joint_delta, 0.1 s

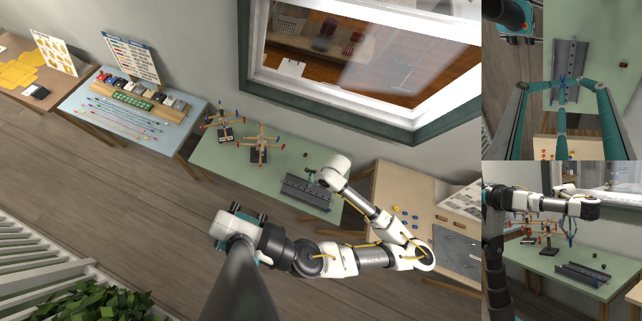R joints 77 69 -76 140 87 -95 95, 403 -264 269, 1 -2 -100, 90 -43 1, 8, tips 0 -7 199, 11 7 199, -9 6 199. Torso joints 423. Base. Camera 36 12 1179, 35 15 -92, 39 -92 -1

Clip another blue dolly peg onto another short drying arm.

R563392537466584435560492t500509497i489493496m509495496 B500500500
